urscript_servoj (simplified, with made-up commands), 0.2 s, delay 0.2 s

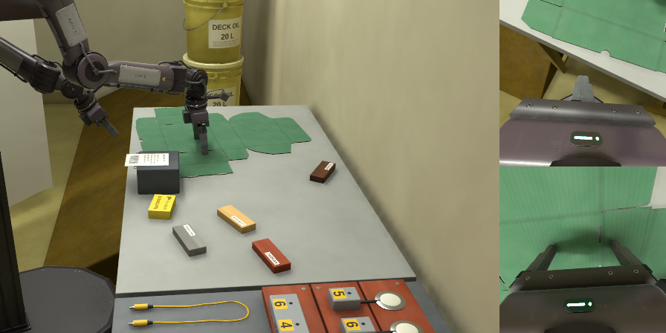R joints 13 -1 -15 65 -1 -73 29, 514 -134 15, 10 -2 -100, -23 -97 0, 110. L joints -29 6 -46 96 46 -30 3, 290 36 25, 58 0 -82, 0 -100 0, 0. Torso joints 904. Base. Camera -217 -1753 776, 44 79 -43, 88 -48 3
right: servoj([0.2331, -0.0116, -0.2657, 1.1336, -0.0171, -1.2749, 0.5132])
right: rq_move(1)
left: servoj([-0.5054, 0.1078, -0.8096, 1.6691, 0.7959, -0.5174, 0.0452])
left: rq_move(255)
set_torso([0.904])
set_base([0.000, 0.000, 0.0000])

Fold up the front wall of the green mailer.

right: servoj([0.2177, -0.0092, -0.2970, 1.1113, -0.0567, -1.2442, 0.4695])
right: rq_move(0)
left: servoj([-0.5055, 0.1088, -0.8087, 1.6747, 0.7963, -0.5227, 0.0424])
set_torso([0.902])
set_base([0.000, 0.000, -0.0004])
